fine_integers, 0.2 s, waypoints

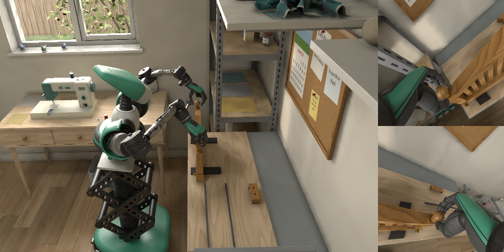R 439 -179 256, 1 0 -100, 91 -42 0, 23, tips 12 30 123, 23 68 125, 5 68 125, -10 43 56, -22 42 51. L 439 267 249, 0 -1 -100, -100 7 0, 42, tips 15 -18 124, 24 -75 125, 6 -75 125, -10 -40 66, -21 -39 60. Base. Camera 425 -1531 1185, -2 85 -52, 100 1 -3
43852,-17904,25625,-26471,-16914,-111,2342,1184,2954,12307,2319,6782,12481,545,6810,12507,-1036,4302,5621,-2197,4177,5109,43923,26670,24917,21330,-22989,71,4179,1498,-1816,12371,2425,-7509,12511,601,-7480,12482,-995,-4017,6607,-2118,-3899,5970,0,0,0

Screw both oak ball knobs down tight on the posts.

43664,-17733,25292,-26556,-16703,91,936,2383,6716,10424,2014,4410,11594,538,4764,11650,-1071,4256,5577,-2127,4091,5165,43952,26705,24923,21328,-22987,78,4170,1494,-1829,12372,2422,-7517,12508,605,-7472,12486,-1001,-4015,6584,-2091,-3900,5987,-5,66,-1
